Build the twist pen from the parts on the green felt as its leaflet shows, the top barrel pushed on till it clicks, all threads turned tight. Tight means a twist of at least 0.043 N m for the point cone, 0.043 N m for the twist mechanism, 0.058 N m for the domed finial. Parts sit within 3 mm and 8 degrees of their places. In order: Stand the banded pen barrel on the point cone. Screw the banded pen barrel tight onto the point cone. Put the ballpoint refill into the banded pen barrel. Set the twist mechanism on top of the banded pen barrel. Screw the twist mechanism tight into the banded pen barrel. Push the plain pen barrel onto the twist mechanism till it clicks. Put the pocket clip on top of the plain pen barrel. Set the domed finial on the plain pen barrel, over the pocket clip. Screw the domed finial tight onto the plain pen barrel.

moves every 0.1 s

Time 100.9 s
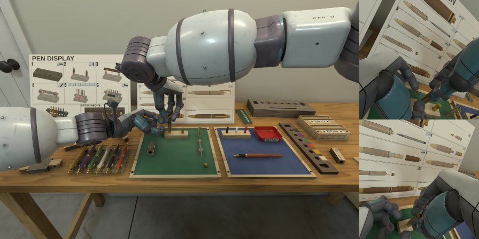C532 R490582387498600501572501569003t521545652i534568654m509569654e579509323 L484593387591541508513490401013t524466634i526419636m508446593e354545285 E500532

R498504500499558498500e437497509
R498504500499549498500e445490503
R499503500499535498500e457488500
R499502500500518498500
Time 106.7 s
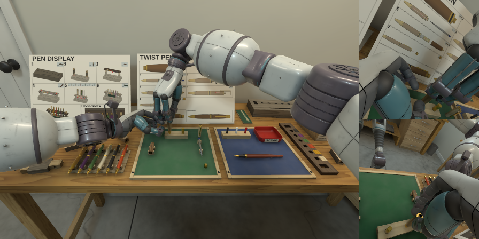C532 R491581387501600500433501425004t521546653i534569654m509571654e574537328 L484594387591541508513490401013t524466634i526419636m508446593e354545284 E500532

R503502500501544500500m500495498e555499487
R502502499501553501500t501510497
R502502499501554501500e561489479
R501503499501551502500
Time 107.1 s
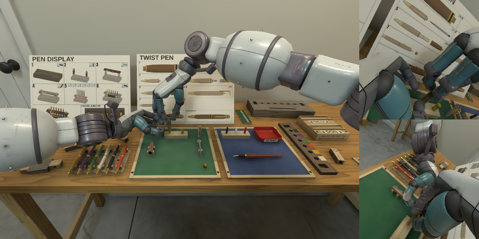C532 R491582387502600500403502477003t521547653i534569655m509570654e595535322 L484594388591541508513490401013t524466634i526419636m508446593e354546285 E500532

R500502499501546502500
R500503499501542502500e532475482
R500503499501538501500
R500502499501536501500
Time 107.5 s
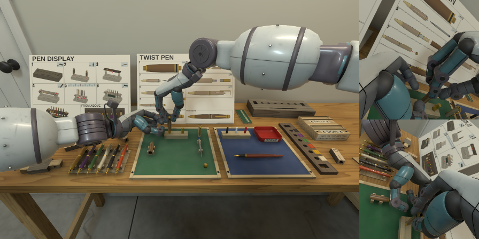C532 R492582387501600500409501541003t521547653i534569655m509570654e607524316 L484594387591541508513490401013t524466634i526419636m508446593e354545285 E500532

R499503499501535501500e504466491
R499503499501535501500t503509497i498494498
R499503499501535500500e497481497
R499503499501536500500e495505504
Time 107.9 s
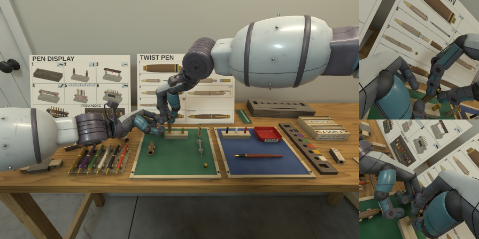C532 R491582387500600500433500574002t521547652i534569655m509570654e608513313 L484594387591541508513490401013t524466634i526419636m508446593e354545285 E500532

R499503500500540500500t501509497e490518510
R499504500500544500500
R499503500501548499500
R498503499501552498500e455485516
